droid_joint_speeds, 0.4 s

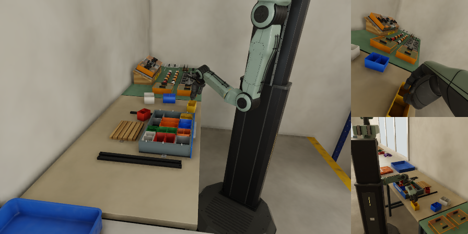R joints 105 -3 112 -24 -77 55, -101 -455 101, 6 -21 -98, -92 -40 3, 10, tips 19 42 149, 31 71 150, 8 71 150, -13 49 79. Torso joints 752. Base. Camera 1176 304 653, -74 -52 -43, -59 81 4

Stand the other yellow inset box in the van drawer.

[-0.01, -0.04, -0.23, -0.04, 0.25, 0.11, 0.91, 0.000, 0.000, 0.000, 0.000, 0.000, 0.000, 0.000, 0.000, 0.000, 0.000, 0.000, 0.000, 0.000, 0.000, 0.000, 0.000]
